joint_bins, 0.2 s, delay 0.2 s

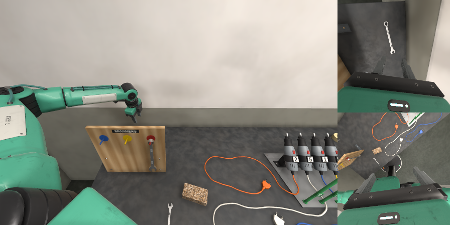R joints 146 34 -91 92 -39 115 -111, 396 -151 656, 0 0 -100, 0 -100 0, 110. L joints 113 74 -122 100 83 -70 -51, 581 518 181, 22 10 -97, 95 19 23, 46. Torso joints 702. Base. Head 29 35. Camera 132 44 660, 72 40 -58, 48 -87 0

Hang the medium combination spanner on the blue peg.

128 128 128 128 128 128 128 255 110 120 129 105 145 132 135 107 128 128 128 128 128 128
